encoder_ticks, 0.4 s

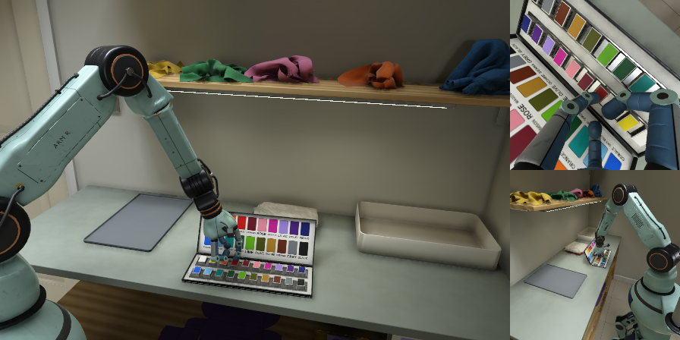R joints 32 37 112 -58 16 -78, 391 -349 856, 8 -40 -91, -18 90 -40, 9, tips 0 0 147, 16 9 108, -17 9 109. Torso joints 289. Base. Camera -494 -592 1476, 91 20 -36, 22 -98 2
2415,2472,3319,1385,2231,1166,9,0,0,147,16,9,108,-17,9,109,289,0,0,2048

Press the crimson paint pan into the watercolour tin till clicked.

2446,2516,3268,1419,2222,1102,9,0,0,146,17,10,108,-16,10,109,289,0,0,2048
